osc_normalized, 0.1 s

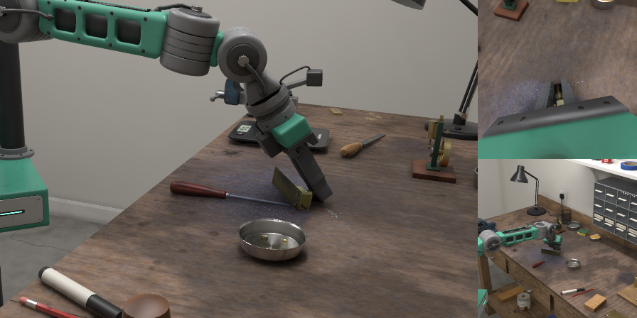R 547 550 24, 16 54 -83, 97 -22 5, 20. Camera 1207 6 338, -82 48 -31, 49 87 6

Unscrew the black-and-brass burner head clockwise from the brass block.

[0.009, -0.001, 0.002, 0.018, 0.086, -0.013, 0.63]
